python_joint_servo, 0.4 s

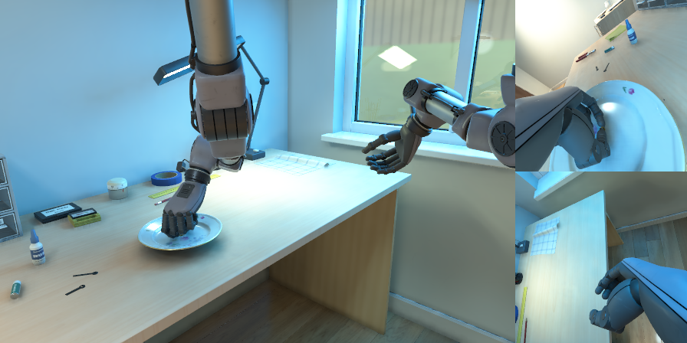R joints -4 6 106 30 -69 87, 479 -195 178, 31 86 -40, 44 -50 -75, 27, tips 15 26 124, 22 68 126, 5 68 125, -13 68 122, -33 69 110. L joints 20 -4 46 -24 -98 150, 393 314 18, 0 0 -100, 81 -59 0, 0, tips 16 -34 108, 21 -54 109, 5 -43 73, -11 -40 64, -27 -38 58. Torso joints 586. Base. Camera -456 217 430, 95 -11 -29, -12 -99 -2
right.servo_j([-0.076, 0.106, 1.858, 0.517, -1.208, 1.513])
right.gripper.move(0.027)
right.move_thumb(0.015, 0.026, 0.124)
right.move_index(0.022, 0.068, 0.126)
right.move_middle(0.005, 0.068, 0.125)
right.move_ring(-0.013, 0.068, 0.122)
right.move_little(-0.033, 0.069, 0.110)
left.servo_j([0.352, -0.072, 0.800, -0.410, -1.706, 2.611])
left.gripper.move(0.000)
left.move_thumb(0.016, -0.034, 0.108)
left.move_index(0.021, -0.054, 0.109)
left.move_middle(0.005, -0.043, 0.073)
left.move_ring(-0.011, -0.040, 0.064)
left.move_little(-0.027, -0.038, 0.058)
torso.move(0.586)
base.move(0.000, 0.000, 0.000)

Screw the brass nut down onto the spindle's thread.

right.servo_j([-0.077, 0.107, 1.859, 0.517, -1.208, 1.513])
right.move_thumb(0.015, 0.027, 0.124)
right.move_index(0.023, 0.068, 0.126)
right.move_ring(-0.013, 0.069, 0.122)
right.move_little(-0.032, 0.069, 0.110)
left.servo_j([0.192, -0.113, 0.981, -0.667, -1.538, 2.205])
left.move_thumb(0.016, -0.035, 0.108)
left.move_index(0.021, -0.052, 0.108)
left.move_middle(0.005, -0.043, 0.070)
left.move_ring(-0.011, -0.040, 0.063)
left.move_little(-0.027, -0.038, 0.057)
